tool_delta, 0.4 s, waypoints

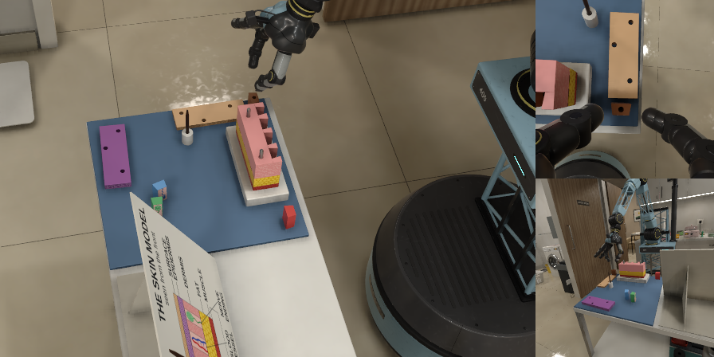R 75 1282 1271, -39 92 -6, -23 -4 97, 40, tips 0 -34 176, 30 123 158, 0 29 178, -30 124 158. Camera 2237, 6 79 61, 100 -7 0

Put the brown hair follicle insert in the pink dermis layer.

R471496569499501500499t500502500i500502498m500500500r500502498
